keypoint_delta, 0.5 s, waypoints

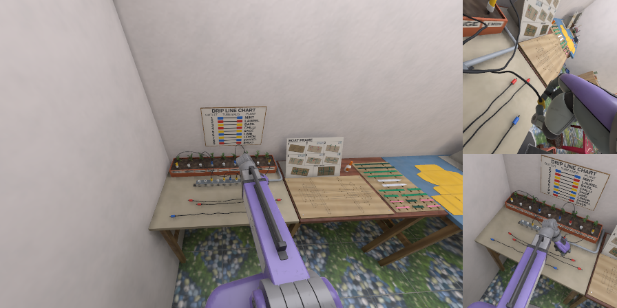R 165 737 555, -3 97 -24, 98 7 17, 0, tips 18 38 103, 19 60 103, 7 32 69, -8 28 64, -17 31 56. Base. Camera 893, 0 64 76, 100 0 0

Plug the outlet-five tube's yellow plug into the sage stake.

R523424566476504582476506584t503521485i504481487m500500500r500500499l500500501 B500500500
